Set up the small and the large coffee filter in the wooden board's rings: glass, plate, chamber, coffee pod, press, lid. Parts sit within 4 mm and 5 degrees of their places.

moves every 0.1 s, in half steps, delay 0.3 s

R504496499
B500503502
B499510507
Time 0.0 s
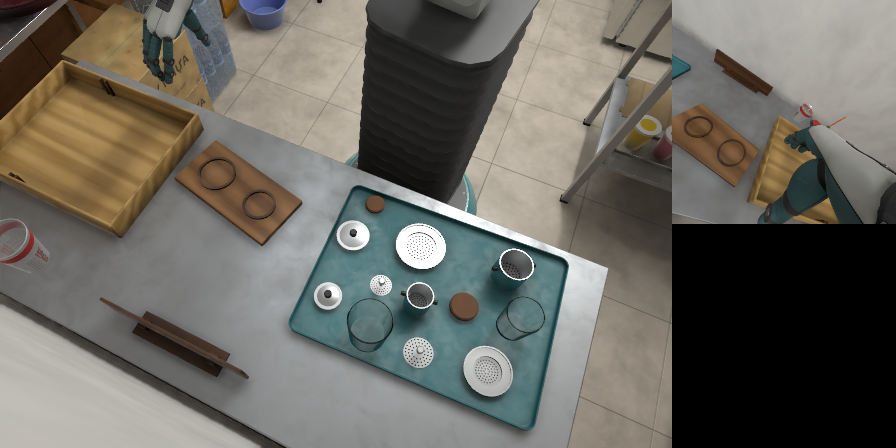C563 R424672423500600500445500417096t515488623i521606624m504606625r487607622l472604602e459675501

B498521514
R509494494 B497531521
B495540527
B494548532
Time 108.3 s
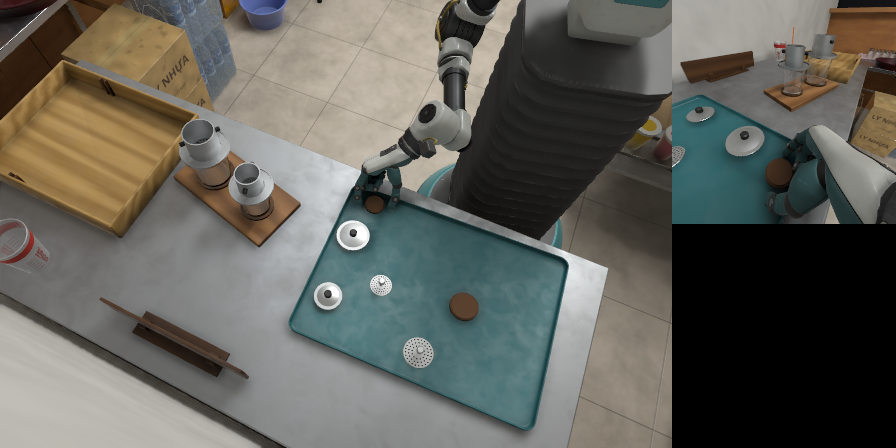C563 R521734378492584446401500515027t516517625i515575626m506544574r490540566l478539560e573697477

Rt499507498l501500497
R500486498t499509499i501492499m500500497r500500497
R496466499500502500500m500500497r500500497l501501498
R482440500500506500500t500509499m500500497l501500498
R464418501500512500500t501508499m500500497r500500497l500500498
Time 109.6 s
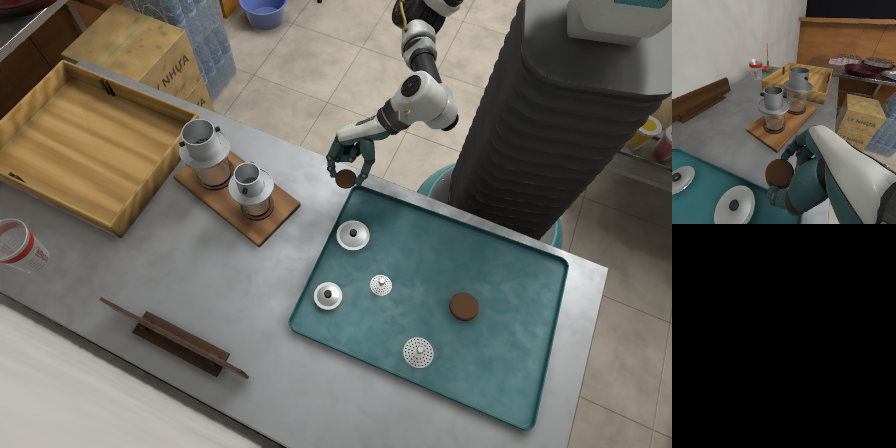C563 R499706380478584449408500539025t516519624i515573625m506544565r491541558l479541552e538680472

R407460506500534502500r500501499
R413468505500532500500
R427478504500528500500
R444488503502522500500
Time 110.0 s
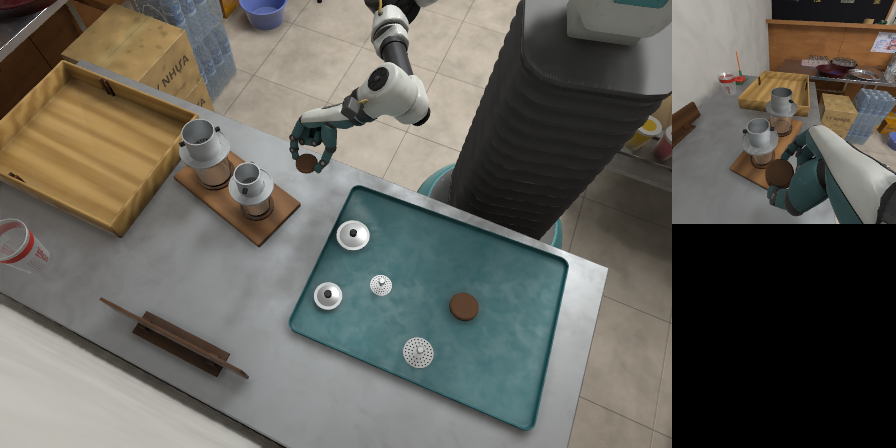C563 R476695382466584457422500563026t516519624i515573625m506545563r490542557l478542551e528671464

R464494503502514502500
R484496501500506502500
hold
hold
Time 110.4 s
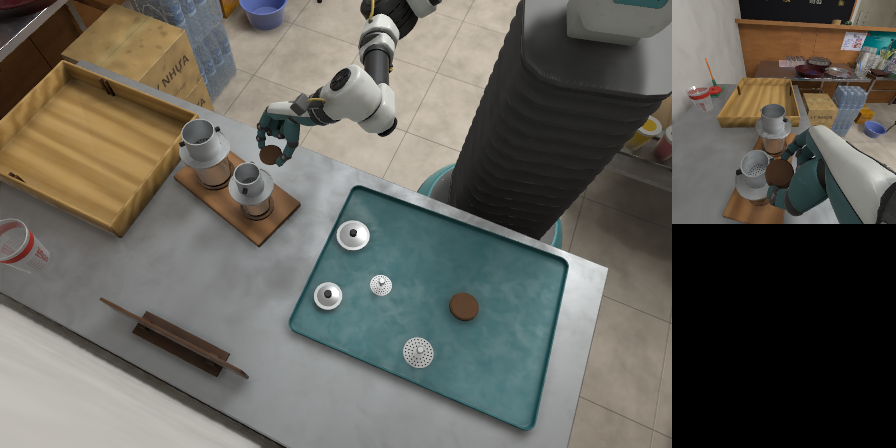C563 R464692383460584464432500574026t516519624i515573625m506545563r490542556l478542551e528672454

hold
hold
hold
R502496498
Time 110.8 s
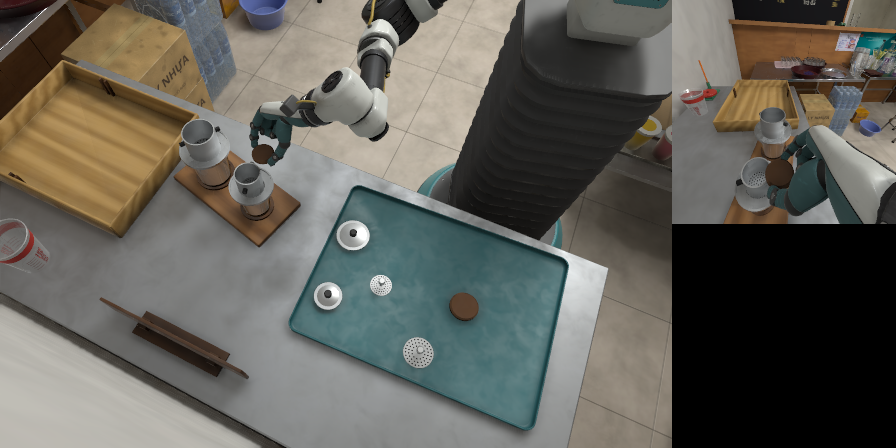C563 R463692383459584464433500575026t516519624i515573625m506545563r490542556l478542551e528672454

hold
hold
hold
R490498490
R475500478
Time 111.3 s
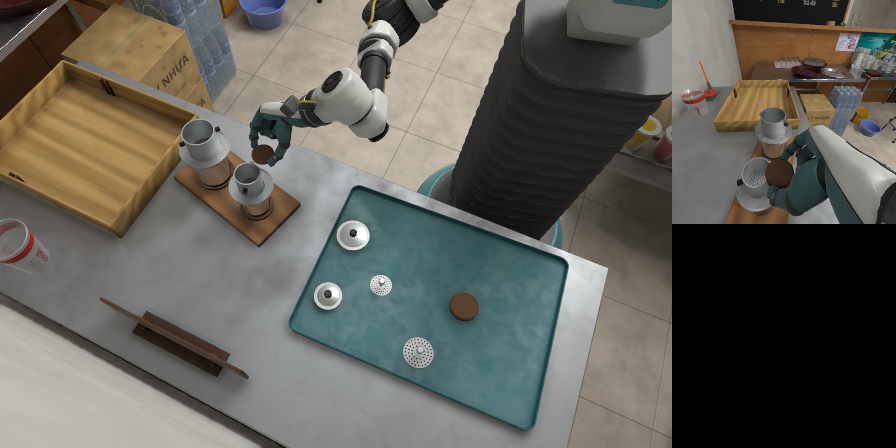C563 R463692382459584464433500575026t516519624i515573625m506545563r490542556l478542551e528672453

R465504470
R465508470
R475514478
R487516488
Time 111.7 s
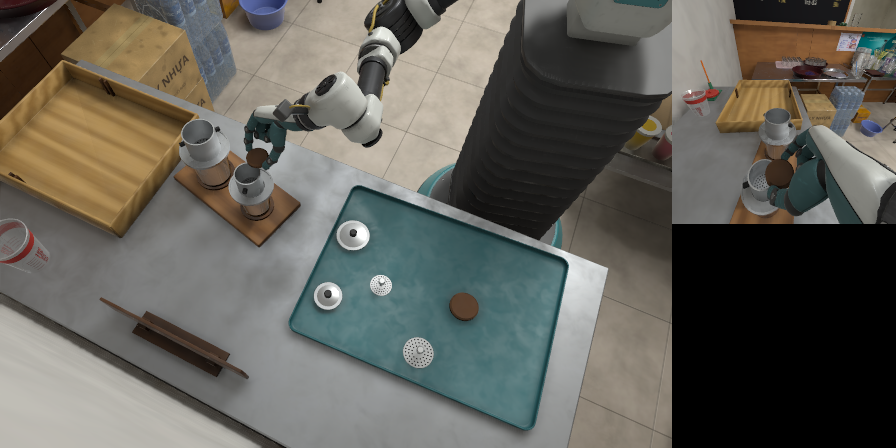C563 R458693379459584464433500575026t516519624i515573625m506545563r490542556l478542551e530674447

R497514496
R500508500
R502504502
R502502502
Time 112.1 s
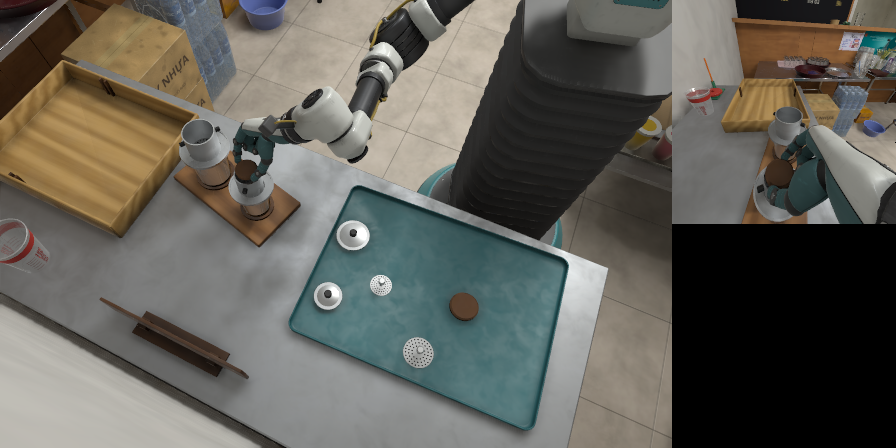C563 R454696375459584464433500575026t516519624i515573625m506545563r490542556l478542551e533676441

Rt502508499i500492499r500501500
hold
hold
Rt500505499i501495499m500500501l500500501
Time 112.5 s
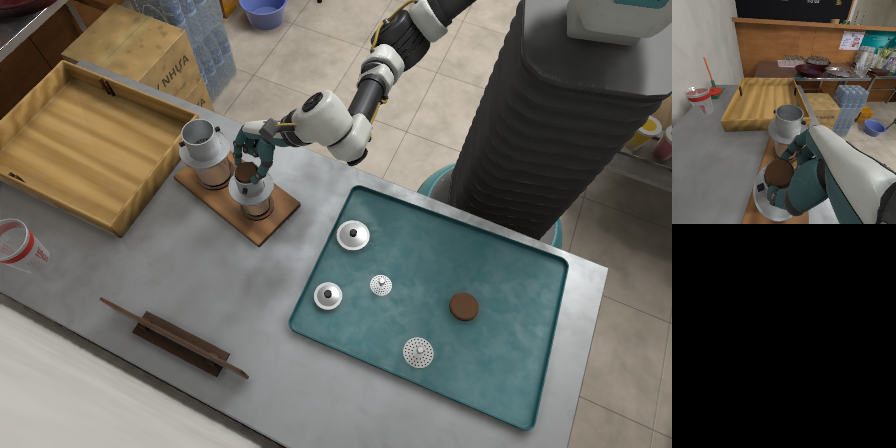C563 R454698376459584464433500575026t516519624i515573625m506545563r490543556l478542551e533676441

Rt500504500i501497500m500500502r500499502l500500502
R502494502t499504500m500499503l501499503
Rm500499503r500499503
Ri500495499m500499503
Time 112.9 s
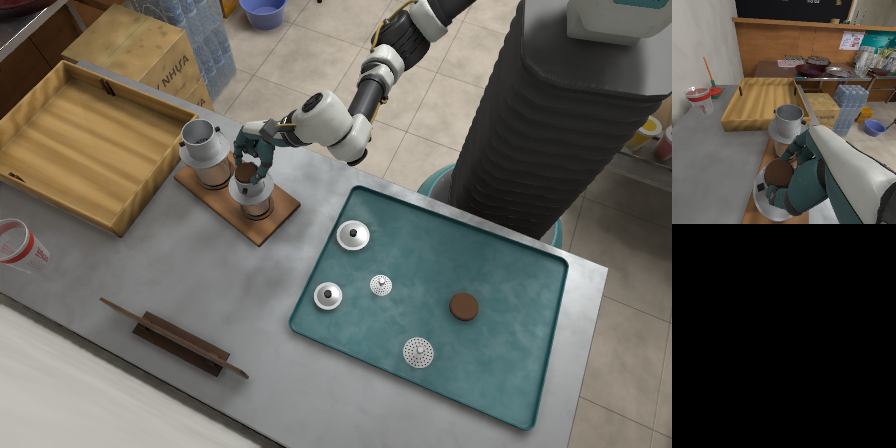C563 R454698376459584464433500575026t517518624i515574625m506545564r490543557l478542552e533676441

hold
hold
Rt500502500i500498500
Rt500501500i500501500m500500499
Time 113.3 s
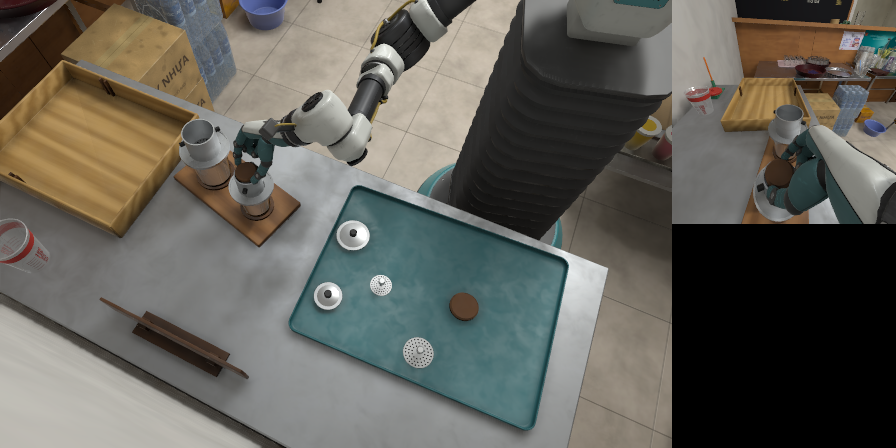C563 R454697376459584464433500575025t516518625i515574625m506543567r490542560l479541554e533676441

Rt500498500i500503500
Rt500496500i500504500
Rt500493500i501508500m500500502r500499501l500499501
Rt499495500i500506500m500500504r500498503l500499502
Ri500503500m500500505r500498503l500498503
Rt499500500m500500505r500499503
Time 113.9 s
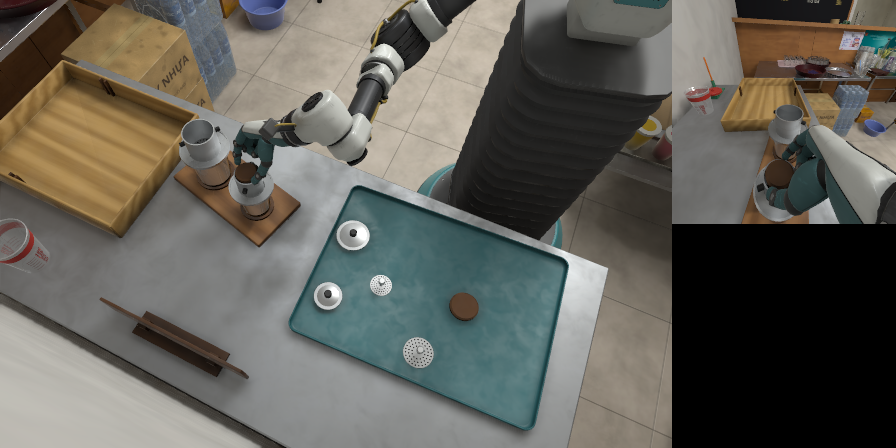C563 R454697376459584464433500575030t516515625i514577625m506543567r490542560l479540554e533676441

Rr500500502l500500502
Rr500500502l501500502
Rr500500502
hold
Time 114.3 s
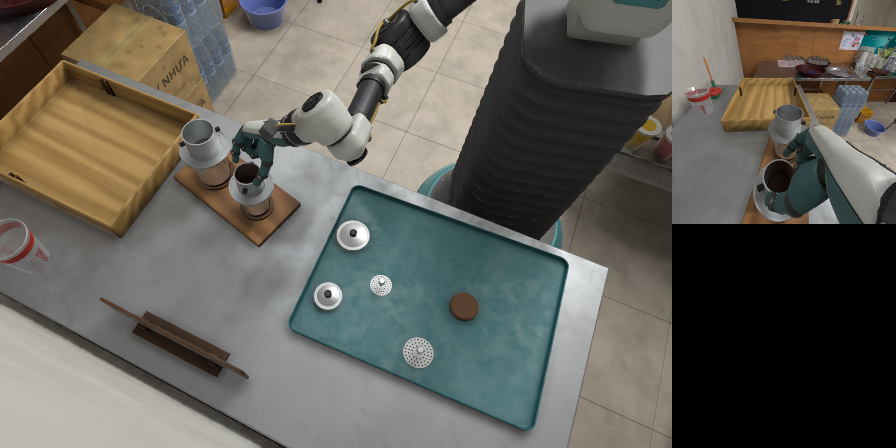C563 R454697376459584464433500575036t515512625i515582626m506543574r490540564l478539558e533676441

Rl500501501
R506494501t500493500i500506500
R520482500500494500500t500492500i500508500
R538470496500486500500
R559472488498476500500
R575482477498466500500
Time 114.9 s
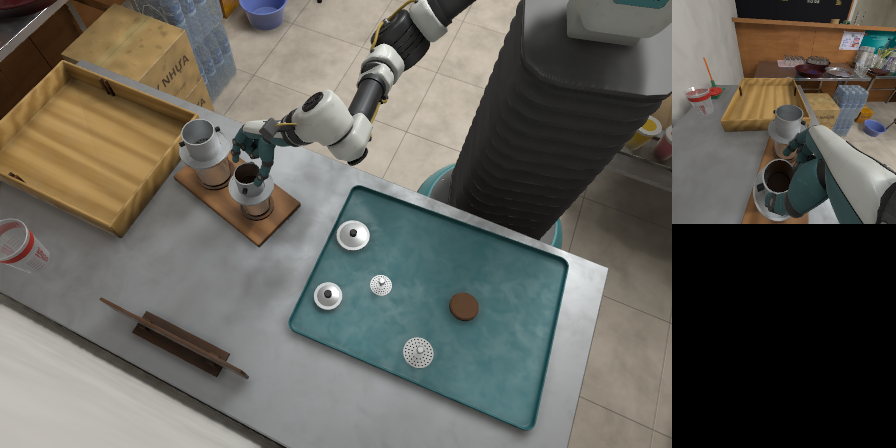C563 R456696375460584464432500574044t515507625i515587626m506543574r490540566l479539559e533676442

R580494470498462502500
R579500466498460502500
R576506462498462500500
R576508460500462500500
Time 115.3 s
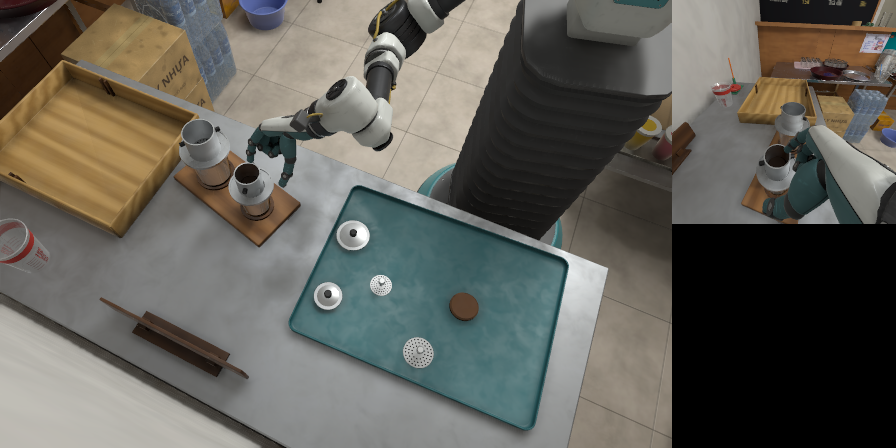C563 R469693371467583455419499558048t515504625i515590626m506543574r490540566l479539559e532677451

R574510461500462500500
R574510461498460500500
R574512461498460500500
R574514461498460500500
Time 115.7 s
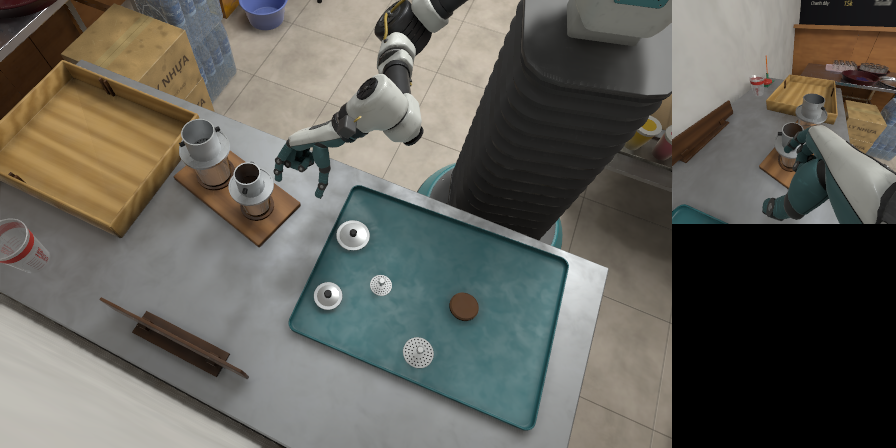C563 R486695362482583447405499531048t515504625i515590626m506543574r490540566l479539559e537682454

R573516459498460498500
R571516459498462498500
R571518459498462500500
R573518457498460500500
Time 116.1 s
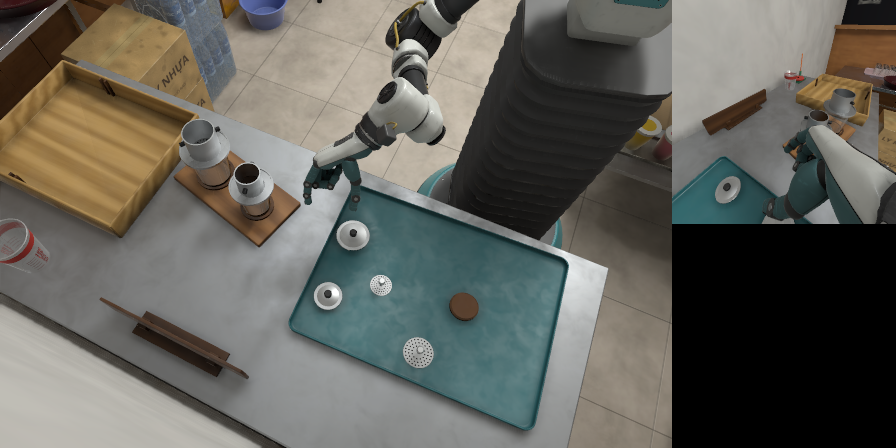C563 R500698355496582443400499507048t515504625i515590626m506543574r490540566l479539559e544687455

R571518457498462500500
R571520457498462498500
R571522457498462498500
R571522457498460498500
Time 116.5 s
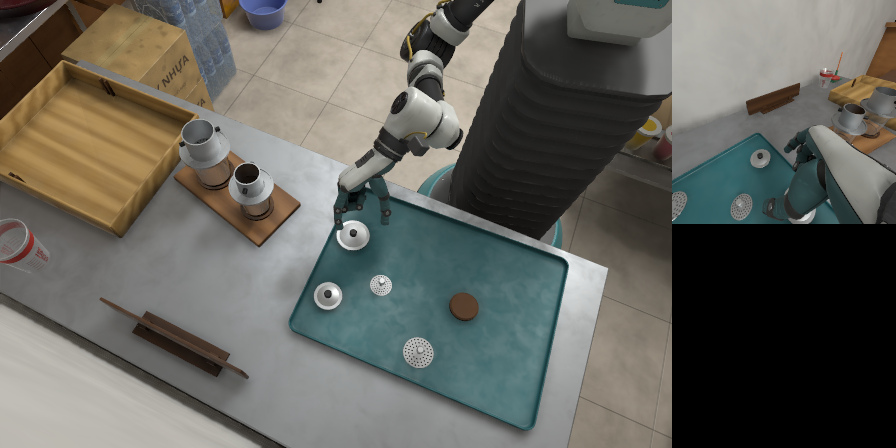C563 R515703346511582443402499480048t515504625i515590626m506543574r490540566l479539559e553693452

R571522457498460500500
R571524457498462500500
R571526457498462498500
R571528457500462498500
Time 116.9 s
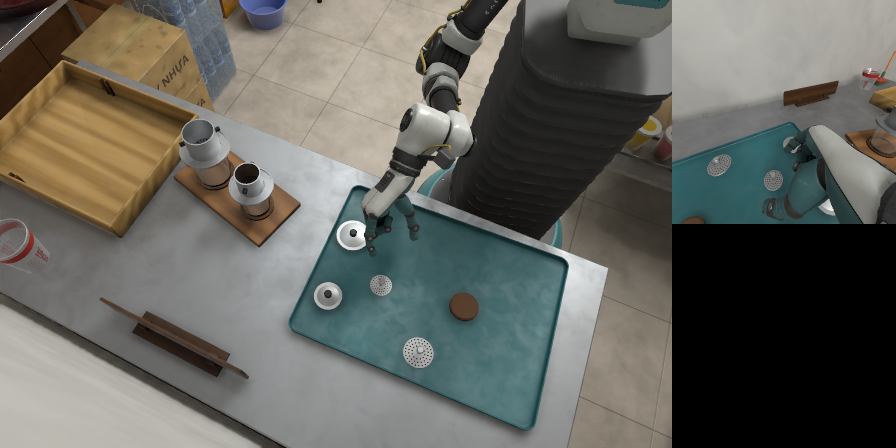C563 R530708338527581448411499454048t515504625i515590626m506543574r490540566l479539559e561697447

R571532457500462498500
R571534457498462500500
R565538460498464500500
R556540466498470498500
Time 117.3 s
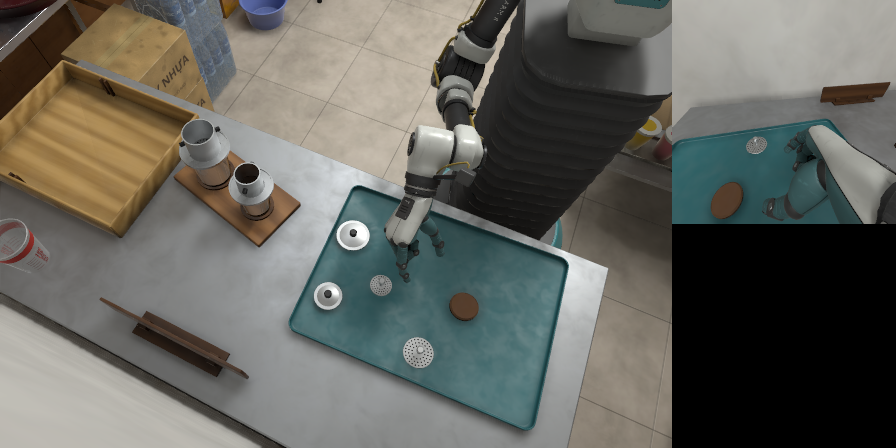C563 R544714329540580456427500432048t515504625i515590626m506543574r490540566l479539559e569699440

R540538476500478498500
R526536487500486500500
R513520493
hold
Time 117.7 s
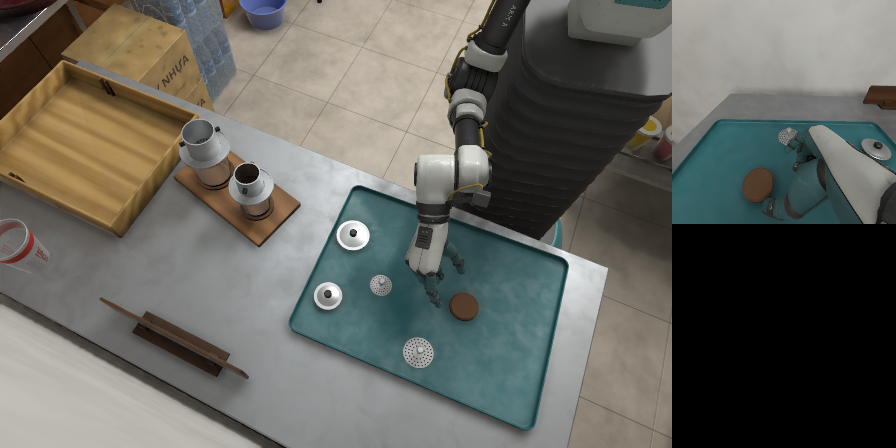C563 R556723322549580465443500418048t515504625i515590626m506543574r490540566l479539559e575699433

hold
hold
R513508495
R524518489
R530528486
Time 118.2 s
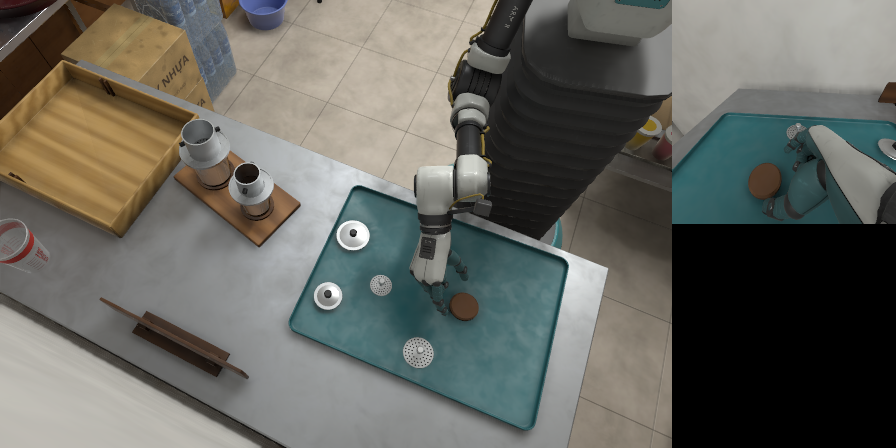C563 R557726321550580467445499416048t515504625i515590626m506543574r490540566l479539559e576699432

R526530487
R520530490
R511520496
R506510499
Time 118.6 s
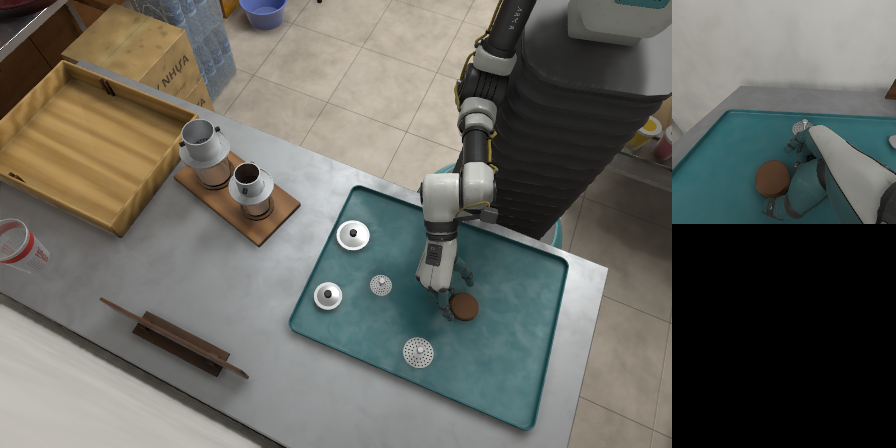C563 R562731319550580467445500416048t515504625i515590626m506543574r490540566l479539559e581700430

hold
hold
Rt499504500i500495500
Rt499510500i500489500
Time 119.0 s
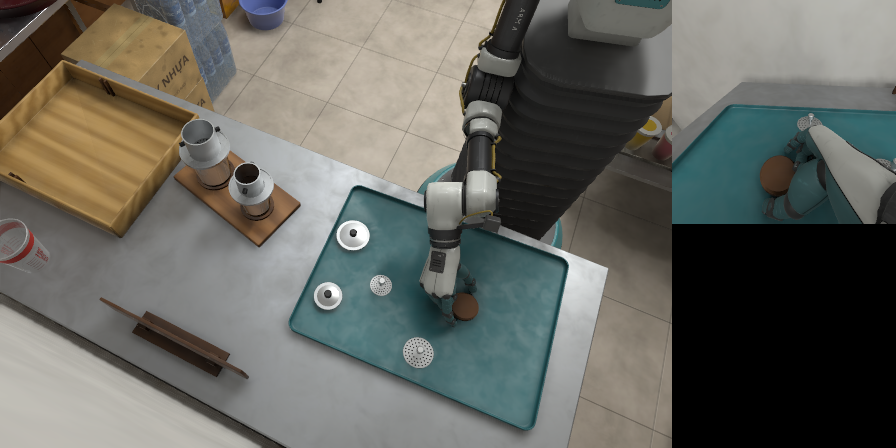C563 R563734318550580467445500416048t516504625i515590626m506543574r490540566l479539559e582700429

Ri500489500
Rt499509500i500496500
Rt499498500i500499500
Rt499502500i501494500m500500499r500501499l500500499
R500494502500502500500t499505499i501490499m500500497r500500497l500500497
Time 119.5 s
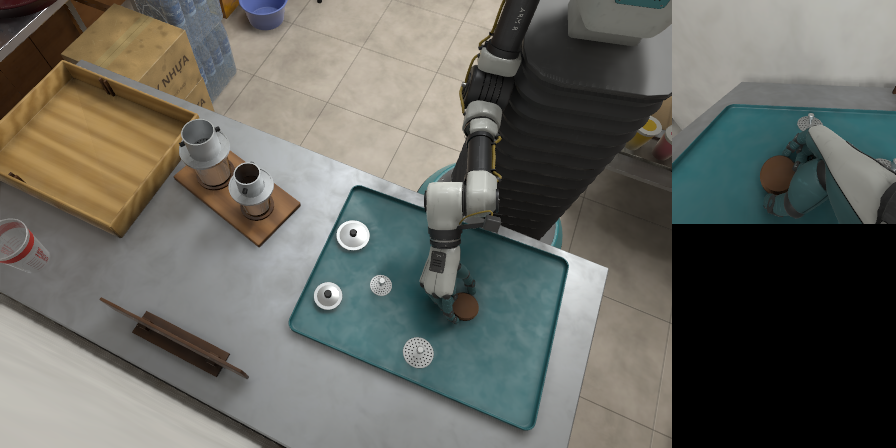C563 R563734318550580467445500416037t516510625i515581626m506543574r490540566l479539559e582700429

R491478506500504500500t499507499i501492499l501500497
R478458511500510500500t500510499i501492499m500500497r500500497
R453442520500520500500t501511499i501492499m500500497r500500497l501501498
R431438530500530500500i500491499m500500497l500500498
R416440539500536500500t501509500m500500497r500500497l500500498
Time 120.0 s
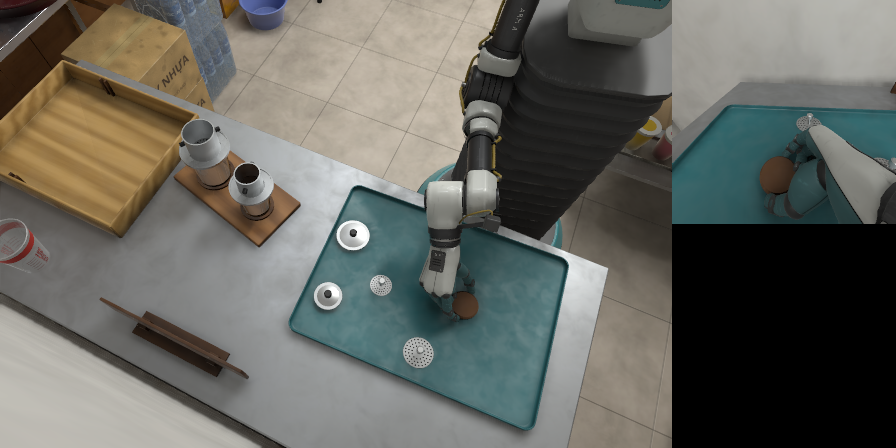C563 R561731319549580465442500418036t515510624i515579625m506543571r490540562l479539557e581700430

R413444542500540500500m500500497l500500498
R413450544500540500500m500500497r500501497l500501498
R415454544500540500500
R417458545500540500500m500501498l500501498
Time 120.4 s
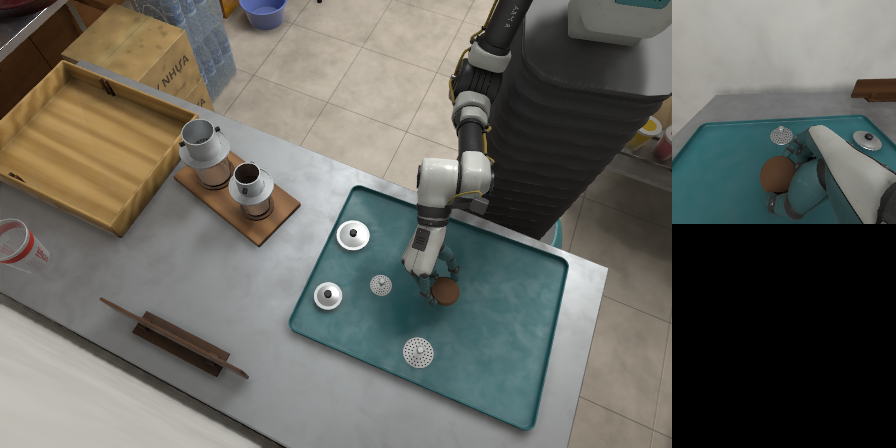C563 R547721324541580456427500432036t516510624i515579625m506543567r491540560l479540554e573700437

R419456545500540502500m500501498r499501499
R420460547500540502500
R420460549500542500500
R420464549500542500500m500501499r500502499l500501499
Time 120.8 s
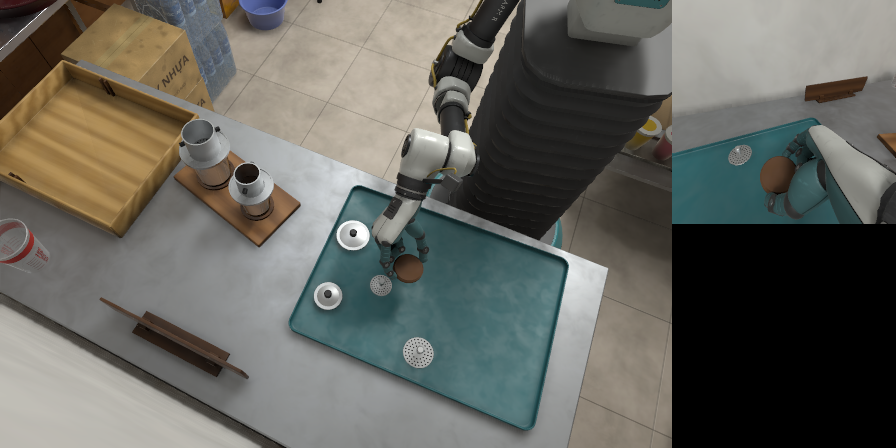C563 R528712333527580446411500455036t516510625i514579625m506544564r491541557l479541552e562697444

R422464548500540500500
R424464548500540500500
R424464550500540502500
R425466552500540502500
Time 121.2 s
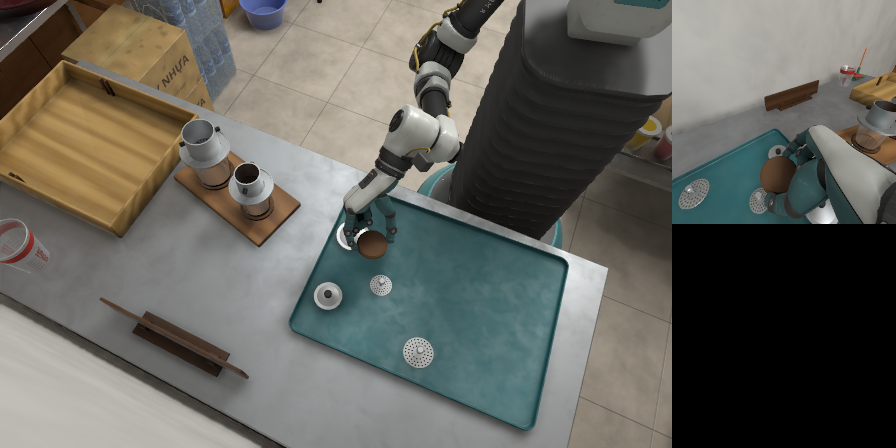C563 R511705343511580440402500482037t516510625i514579625m506545563r490542556l478542551e551692450

R427468553502540500500
R427468553502540500500
R427468553500540500500
R429468555500542500500
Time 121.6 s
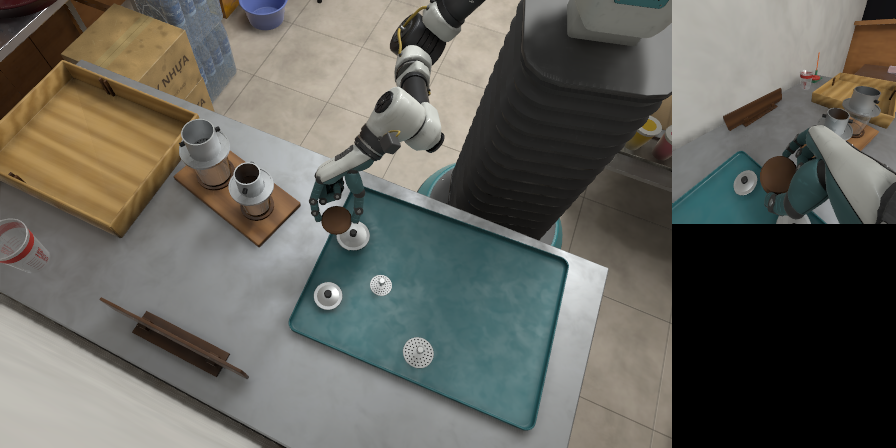C563 R494698353493580440401500510037t516510625i514579625m506545562r490543556l478542550e540685454

R431470555500542500500
R431470555500540502500
R432472557502540502500
R432474559502540500500
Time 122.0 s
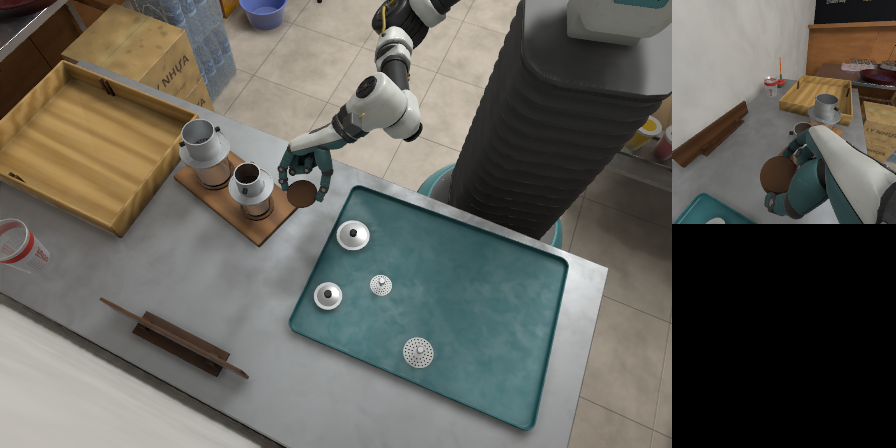C563 R479692364477580444408500538037t516510625i514579625m506545562r490543556l478542550e531675457

R434474558500540500500
R435474560500540500500
R435476560500542500500
R437480562502542500500
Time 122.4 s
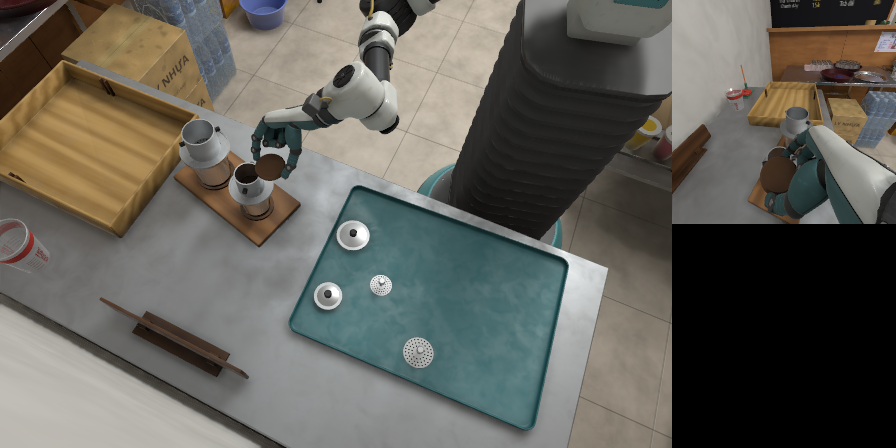C563 R463687376462580453422500562037t516510625i514579625m506545562r490543556l478542550e524667458

R439484561502540502500
R446490558500536502500
R454496554500532502500
R466508542500524500500
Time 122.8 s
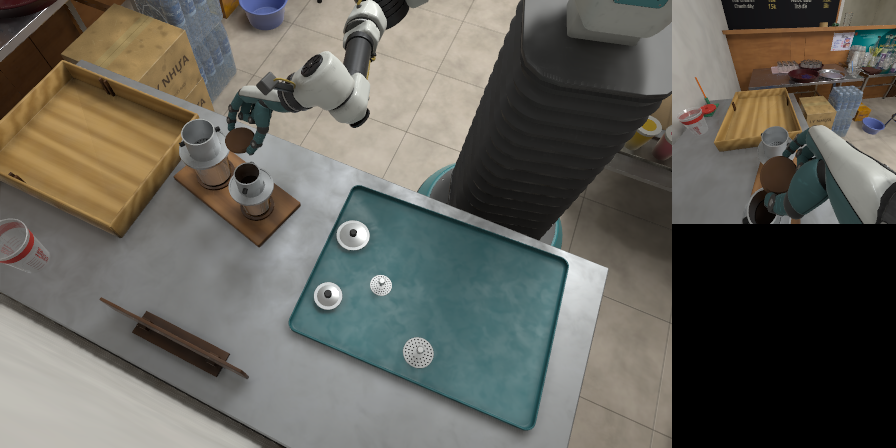C563 R449684389451580466443500582037t516510625i514579625m506545562r490543556l478542550e522662455

R479516529500518500500
R491514516
hold
hold
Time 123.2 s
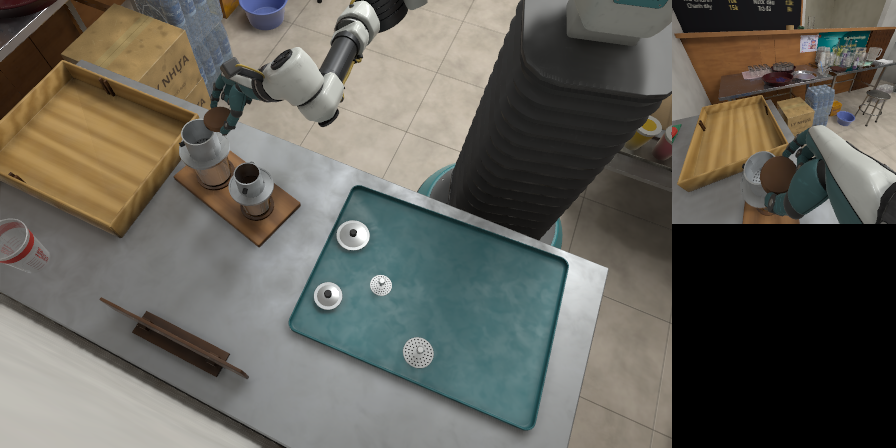C563 R440685399445580476460500592037t516510625i514579625m506545562r490543556l478542550e522662452

hold
R487496495
R469498490
R458502486
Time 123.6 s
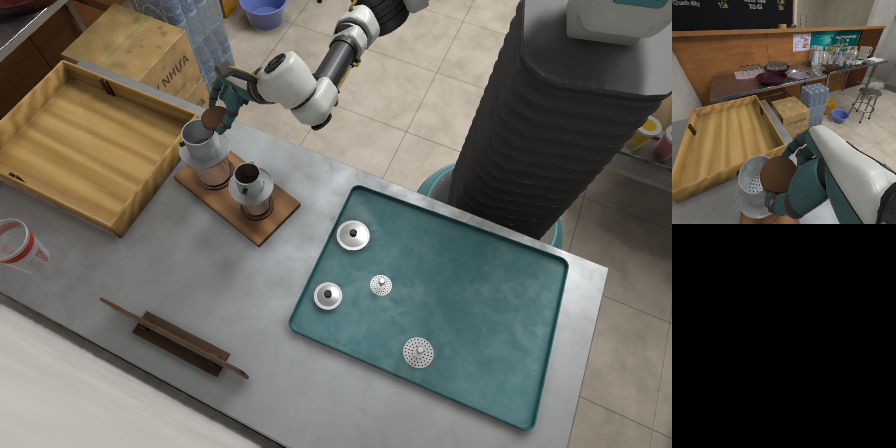C563 R439686400444580478463500593037t516510625i514579625m506545562r490543556l478542550e522663452

R458506486
R469512490
R485516495
R496514499
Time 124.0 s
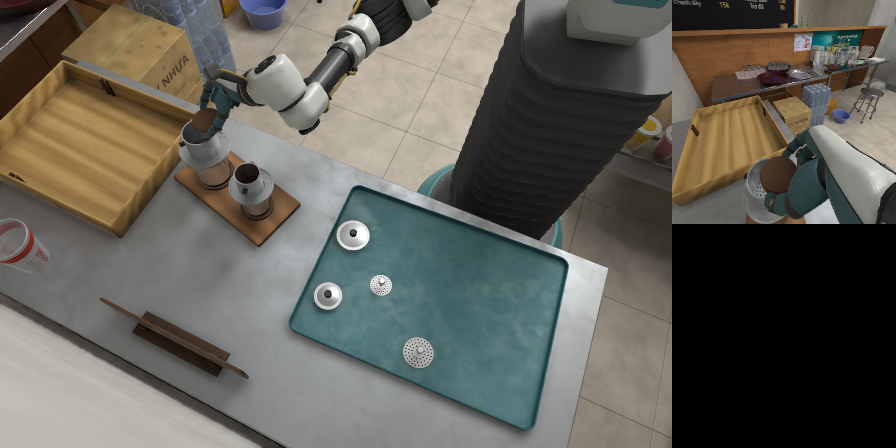C563 R432687398444580478463500593037t516510625i514579625m506545562r490543556l478542550e524664441

R500508502
R502504502
hold
hold
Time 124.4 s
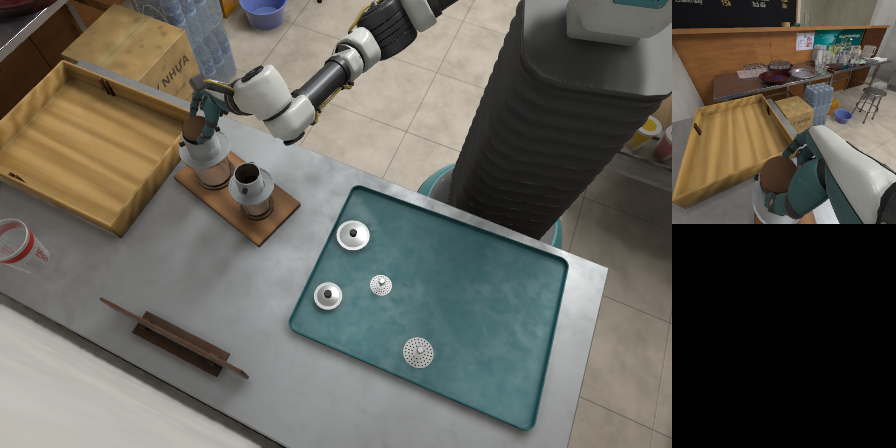C563 R428690397444580478463500593037t516510625i514579625m506545562r490543556l478542550e525665437

hold
Rt501505500i501495500
Rt500501500i500499500
Rt500498500i500502500
Rt500496500i500504500
Rt500493500i500509500m500499503r500499502l500499501
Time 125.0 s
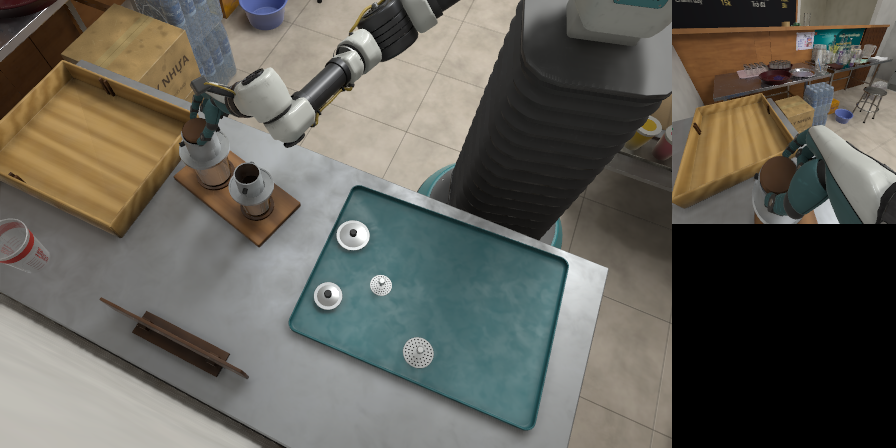C563 R428691397444580478463500593038t516510625i515580625m506545562r490543556l478542550e525665437

Rt499495500m500498507r500497503l501498505
Rt499499500m500498507r500498506l500499504
Rm500499507r500499504l500500504
Rm500500505l500499504
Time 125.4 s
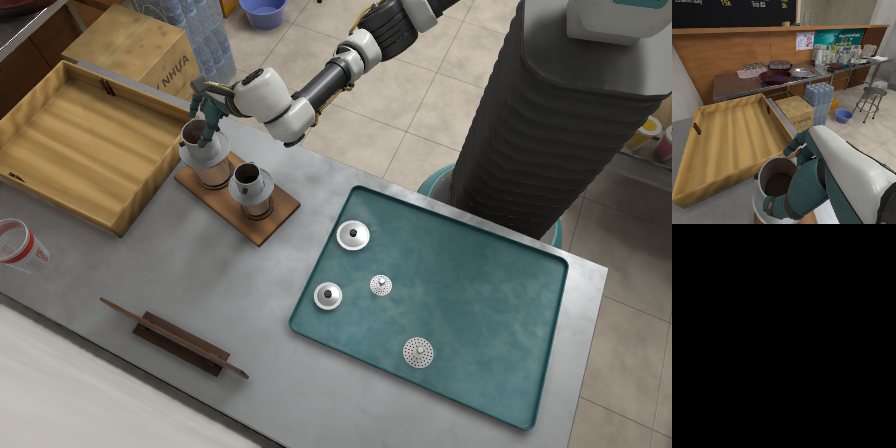C563 R428691397444580478463500593047t516503625i514588625m506544566r490541558l478541552e525665437

Rr500500502
Rr500500502l501499503
Rm500500501r500500502
Rr500500502
